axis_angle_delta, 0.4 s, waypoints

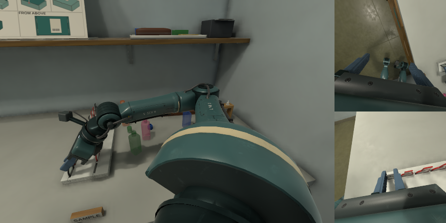R 463 -242 58, 57 42 -71, 60 -80 1, 19. L 520 169 247, 0 0 -100, 0 -100 0, 110. Base. Head -67 29. Camera 65 -83 407, 34 -80 -49, -92 -39 0

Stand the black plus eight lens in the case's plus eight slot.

right position: -0.1 0.0 2.2; rotation: -0.06 -0.10 -0.99 0.3; gripper: 1.6
base: 0.0 0.0 0.0
